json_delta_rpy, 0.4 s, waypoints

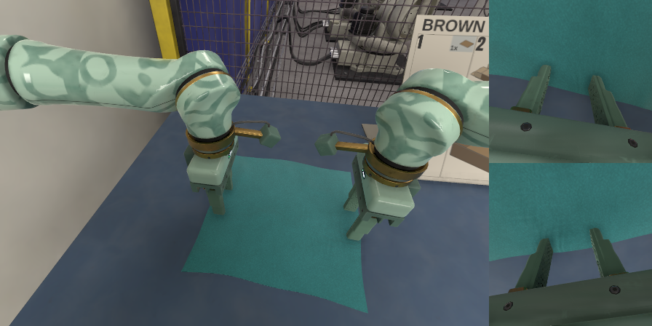R 516 -116 23, 0 5 -100, 100 1 0, 46. L 517 114 22, 1 -6 -100, -100 -1 -1, 47. Base. Head 12 44. Camera 255 17 374, 70 15 -70, 21 -98 0

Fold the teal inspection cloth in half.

{"right": {"position": {"x": 2.1, "y": 0.2, "z": -10.7}, "rotation": {"roll": 0.0, "pitch": -0.1, "yaw": 0.0}}, "left": {"position": {"x": 1.9, "y": -0.3, "z": -10.7}, "rotation": {"roll": -0.1, "pitch": -0.1, "yaw": 0.0}}}
